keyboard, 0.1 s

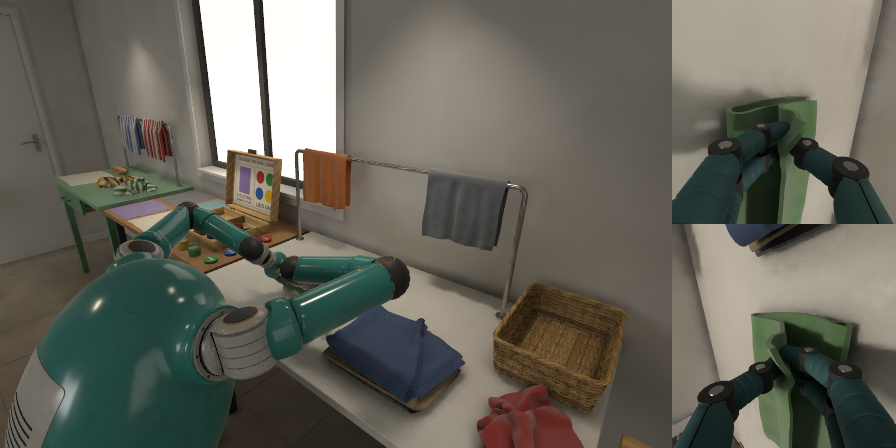R -9 639 1003, 47 71 53, -47 71 -53, 0, tips 0 -7 146, 12 4 146, -12 4 147. L -151 640 1134, 45 71 54, 47 -70 53, 0, tips 0 7 146, 12 -2 146, -12 -2 146. Base. Camera 695, 0 36 93, 100 0 0

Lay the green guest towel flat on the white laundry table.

R> a3 f5 s3 L> a3 f4 s4
